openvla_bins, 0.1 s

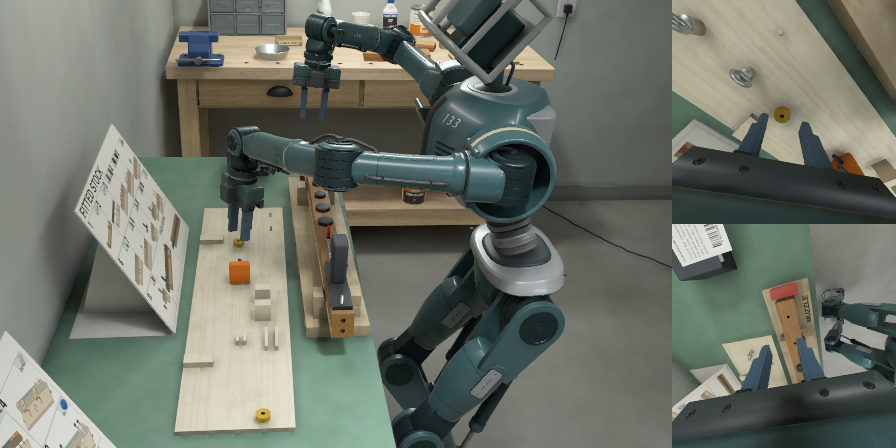R -57 -266 1901, -11 92 38, 99 7 12, 35. L -215 15 1725, -12 91 40, 59 39 -71, 44. Base. Camera 1733, 3 -88 -47

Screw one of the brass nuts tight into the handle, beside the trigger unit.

128 128 128 128 128 128 81 128 128 128 128 128 128 101 128 128 128
